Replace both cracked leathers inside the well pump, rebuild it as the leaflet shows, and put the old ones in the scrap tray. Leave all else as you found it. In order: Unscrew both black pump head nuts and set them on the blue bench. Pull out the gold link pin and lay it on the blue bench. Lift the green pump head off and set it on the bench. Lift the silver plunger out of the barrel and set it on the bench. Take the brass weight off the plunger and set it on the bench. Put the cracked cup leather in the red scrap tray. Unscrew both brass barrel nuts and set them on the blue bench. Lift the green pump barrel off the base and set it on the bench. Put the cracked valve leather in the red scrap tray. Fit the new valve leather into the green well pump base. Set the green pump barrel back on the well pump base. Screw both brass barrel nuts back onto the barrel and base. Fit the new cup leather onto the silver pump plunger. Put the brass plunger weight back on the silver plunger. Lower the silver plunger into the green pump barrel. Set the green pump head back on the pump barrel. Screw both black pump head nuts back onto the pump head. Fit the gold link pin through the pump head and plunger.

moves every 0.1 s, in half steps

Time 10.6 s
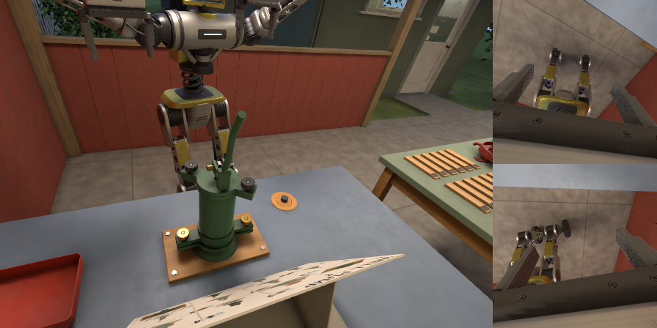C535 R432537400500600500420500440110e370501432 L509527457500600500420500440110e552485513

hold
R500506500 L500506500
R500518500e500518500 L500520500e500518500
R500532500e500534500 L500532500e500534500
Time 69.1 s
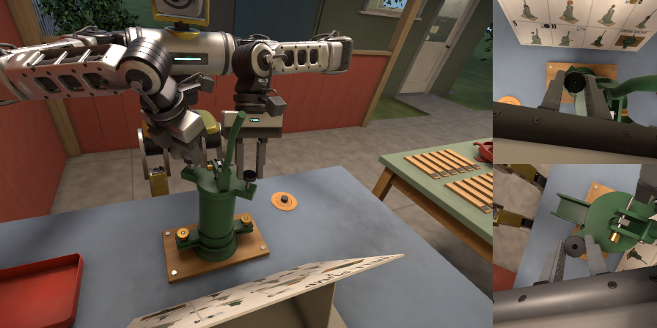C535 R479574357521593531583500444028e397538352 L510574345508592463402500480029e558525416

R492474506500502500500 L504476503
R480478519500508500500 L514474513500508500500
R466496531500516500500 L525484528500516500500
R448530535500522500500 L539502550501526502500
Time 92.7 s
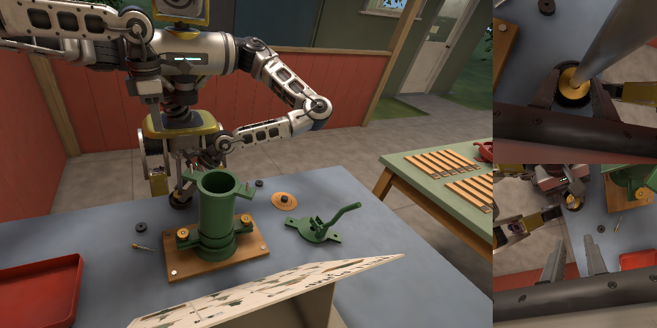C535 R453571384508600503537500407026e380516360 L461631387443577471455500589043e559567422

L500500500500500500490
L500500500500500500490
L500500500500500500490
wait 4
R500510500503498496540 L500486500
R502524499504498494540 L500470500
R504548500507496487540 L499442498
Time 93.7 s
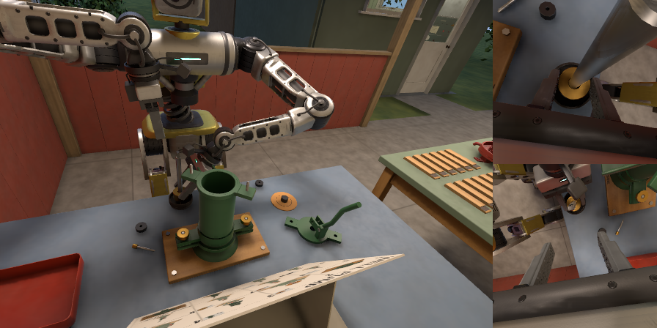C535 R454575384511599505538500408066e379518360 L462627387443577471455500589043e560565421

R506570499511494481525 L500420500
R504590500512492476500 L500406500
R507602501514490470500e448576513 L500402500e505430488
R507608501515490468500e449576519 L500402500e506426490
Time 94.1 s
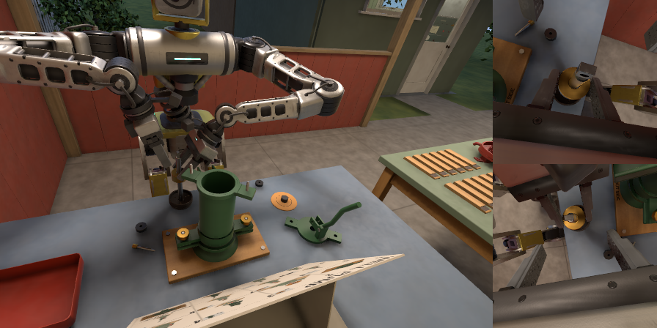C535 R455595384529594516544502410087e370533360 L462607387443577471455500589043e562553419

R509610500515490468500e454574524 L500402500e504430495
R509610500515490468500 L497402499e504432500
R507606501514490470500 L500404500e505432504
R507594501511492474500 L505416502e505442511
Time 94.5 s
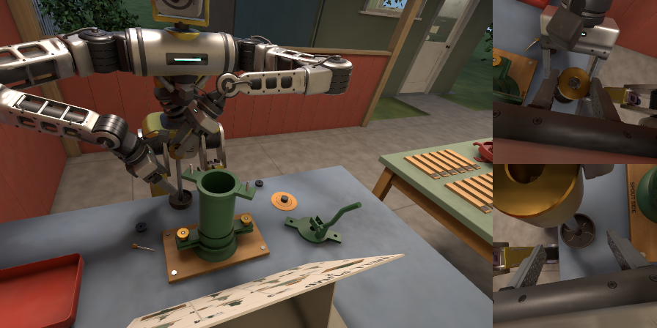C535 R457618384547583529551501414087e363548365 L462586387443577471455500589043e563538419

R511576503510494479500 L516434505
R514552506 L540464509
R513532507501500497500 L565496514500498500500
R508514503 L588522518
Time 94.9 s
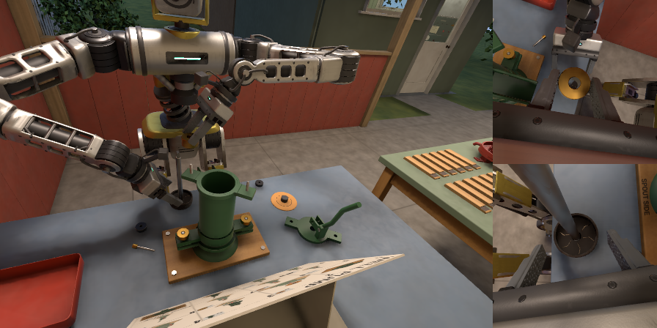C535 R459628385552579533553500415087e365555364 L472581390443577470454500589043e570533428

L600544521500496500500
L603564517500496500500
L598578513500496500500e534532606
L590588508500494500500
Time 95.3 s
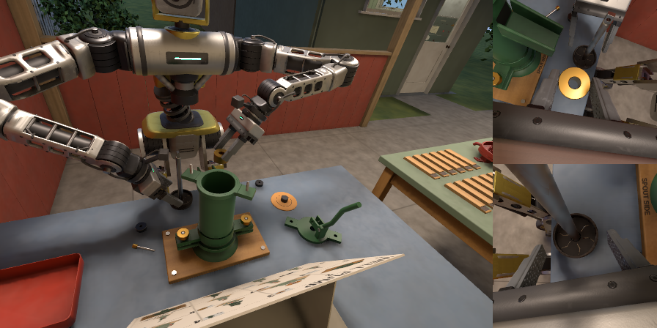C535 R459628385552579532553500415087e365555364 L493596393443576469451500587043e580541451

L581592506
L579598505499496498500
L578598503499496498500
L575596502500496500500
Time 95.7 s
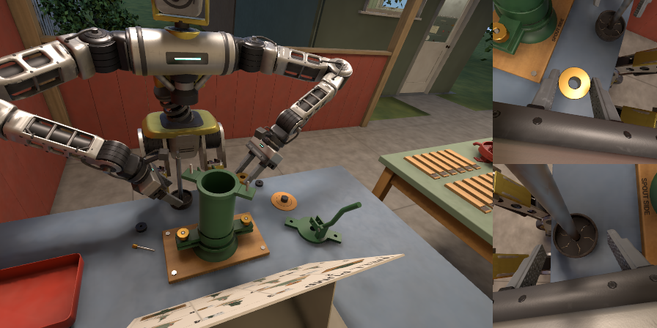C535 R459628385552579532553500415087e365555364 L510617394445576467449500586043e582548465

L571590502502496499500
L550576501
L528560502
L512540501
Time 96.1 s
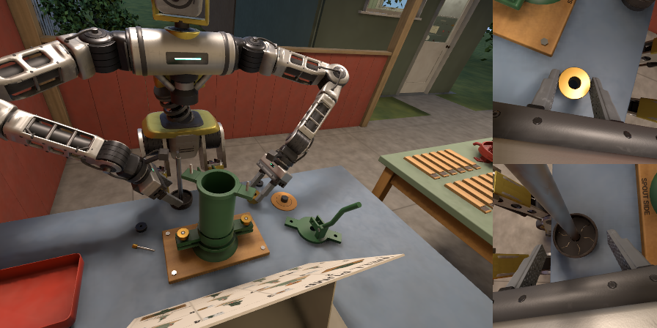C535 R459628385552579532553500415087e365555364 L519632394445577466447500585043e581553466

L504524500
L500510500
hold
hold
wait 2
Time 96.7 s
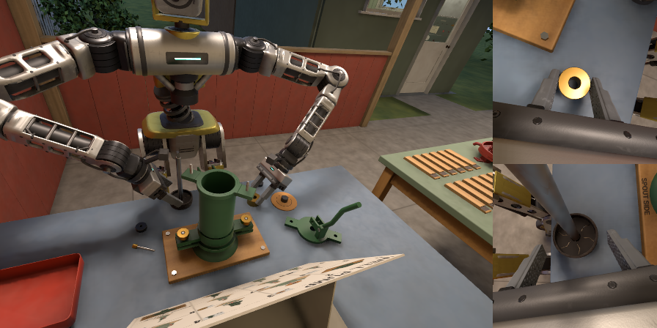C535 R459628385552579532553500415087e365555364 L519634394446577466447500585043e581554465

L497500499
hold
hold
hold
R504506503
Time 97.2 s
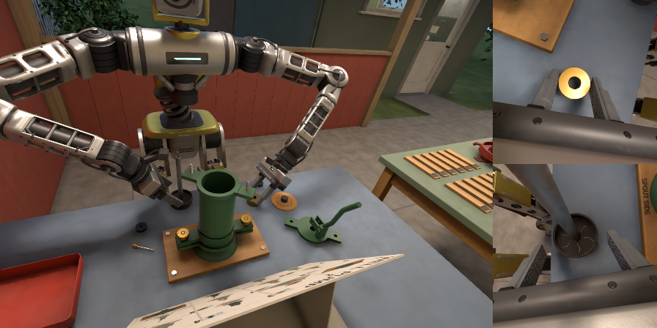C535 R459628385552579532553500415087e365555364 L519634394445577466447500585043e581554465

R510514506
R516522510
R519526511
R516524510
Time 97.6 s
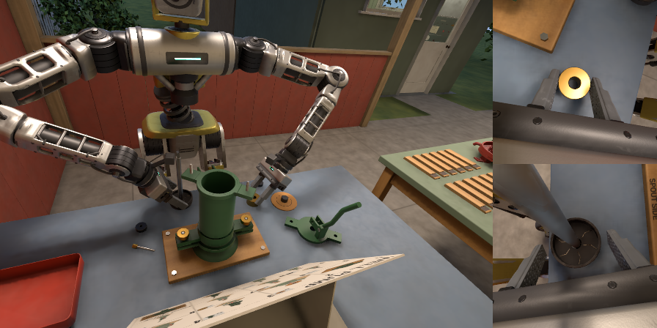C535 R463633387552579533553500415087e369558363 L519634394445577466447500585043e581554465

R511518508
hold
R503502501
hold
R500500500500500500460
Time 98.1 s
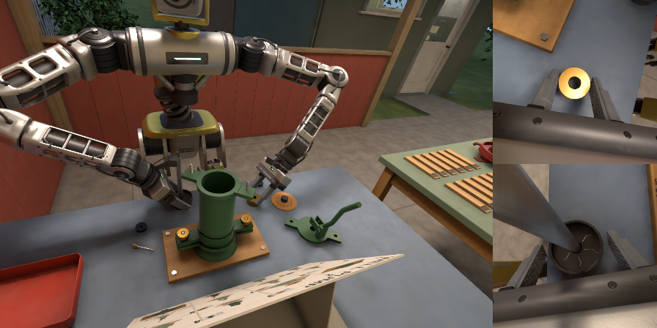C535 R464635388552579532553500415087e371560362 L519634394445577466447500585043e581554465

R500500500500500500460
R500500500500500500460
R500500500500500500490
R500500500500500500490
R500500500500500500490
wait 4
R499486498 L500500500500500500514
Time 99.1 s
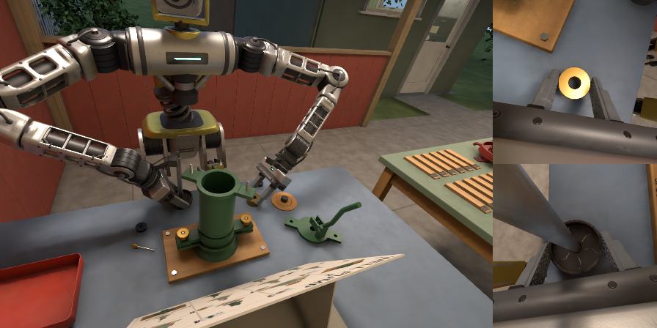C535 R464635388552579532553500415070e371560362 L519634394445577466447500585043e581554465

R499470498 L501498502
R500444500 L507490505
R500422500e484460499 L513480509
R500408500e484452499 L520466508500504500500
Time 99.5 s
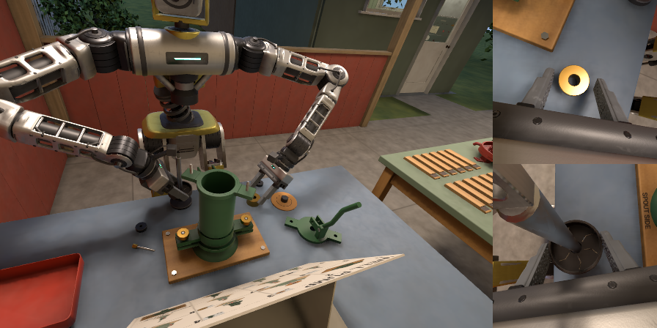C535 R464623388552579532553500415070e368554362 L521632395445577466447500585057e581553468

R500404500 L520458503500512500483
R500402500 L511452486501530497500e503482483
R500402500 L499450467500548496500e500488442
R500404500 L492450448500564496500e492498405
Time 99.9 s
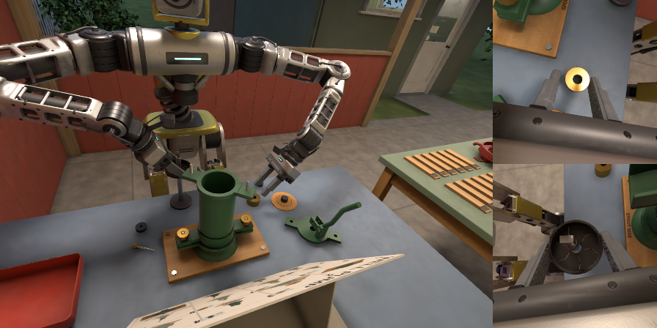C535 R464602388552579532553500415070e365545363 L523622392441578478466501594040e581550465

R500406500 L489452438503574496500e481498379
R497416495502502499500 L489464429502576495500
R491432482502506499500 L490480427500576496500
R476460456500516500500 L493492429500576496500
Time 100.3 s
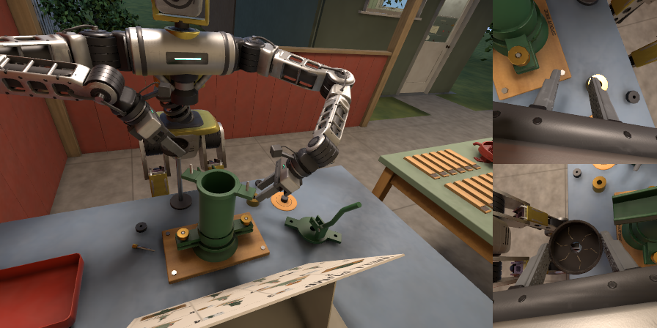C535 R463585386553579531551500414070e362538365 L521615378441580512520500598040e574550437

R458484431500528500500 L496498430497572495500
R447498413500536500500 L496502430497562495500e408502385
R441502407500540500500 L496504430498554496500e395502394
R436502400500542500500 L497502441498544496500
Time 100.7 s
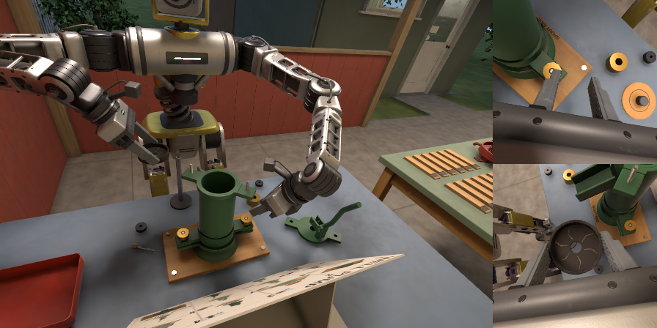C535 R452583369559579518529500404070e350539376 L520614363454581537563501577040e555552412

R429500395500542500500 L492504457498534496500
R421498394500544500500 L485504474498522496500
R420500395498548501500 L478504487
R418502396498550501500 L484502495
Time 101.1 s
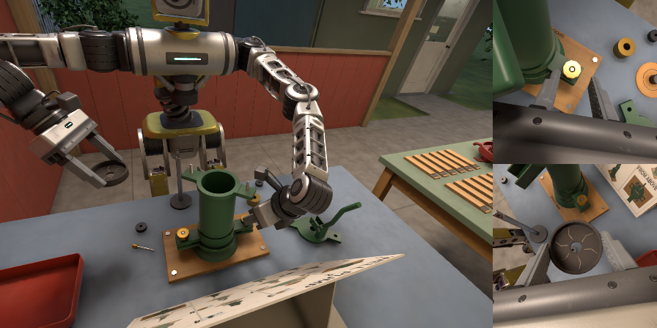C535 R436582347562579498496500400070e341541387 L516614356462582544576500565040e540553402

R414500398500548500500
R411504400500548500500
R408512403498550501500
R409530409499554503500
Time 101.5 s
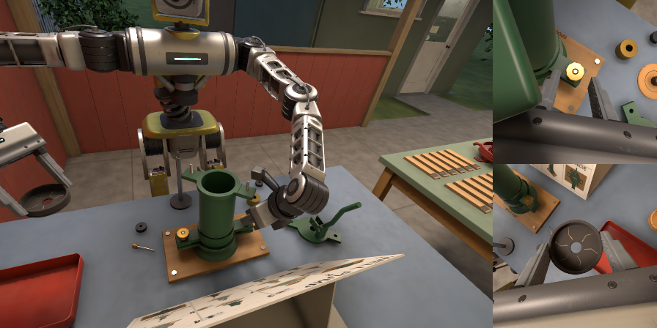C535 R420583328558579479465501406070e338541393 L515614356462582543576500565040e540553402

R413550417501558502500
R420576431500558500500
R428594447498556501500
R440608466498554501500
